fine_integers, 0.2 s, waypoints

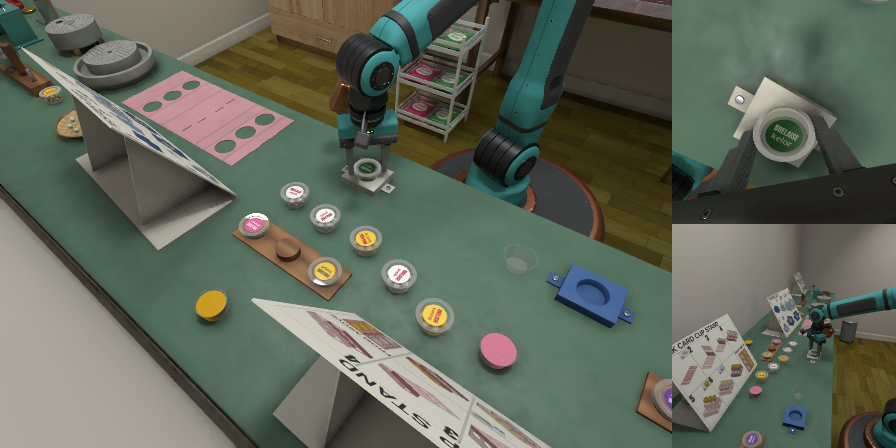R 514 154 37, 0 0 -100, 99 -14 0, 58. Camera 682 761 585, -10 -65 -76, -97 22 -6
51433,15443,3705,-23681,-20641,51,5846

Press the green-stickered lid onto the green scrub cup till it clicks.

51445,15410,4490,-23702,-20658,9,4848
